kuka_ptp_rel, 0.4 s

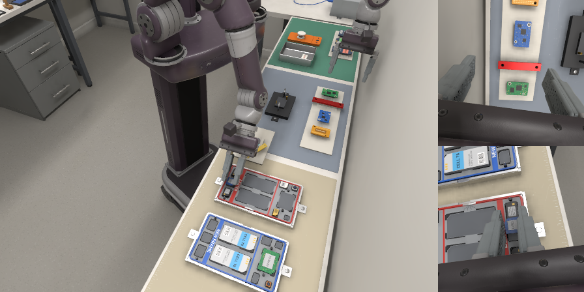R joints -9 15 72 76 93 -41 155, 435 -279 903, 28 -62 -73, -91 -42 0, 21. L joints 13 32 2 112 26 35 73, 456 220 1012, 9 -24 -97, -95 -31 -2, 94. Torso joints 764. Camera 756 -625 1550, -49 46 -74, 69 73 0

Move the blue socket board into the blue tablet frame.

R: PTP_REL {A1 11.94, A2 3.51, A3 -3.77, A4 -4.42, A5 -5.42, A6 4.03, A7 -7.47}
R: GRIP(17.1)
L: PTP_REL {A1 0.05, A2 0.02, A3 0.00, A4 -0.01, A5 0.02, A6 0.02, A7 -0.06}
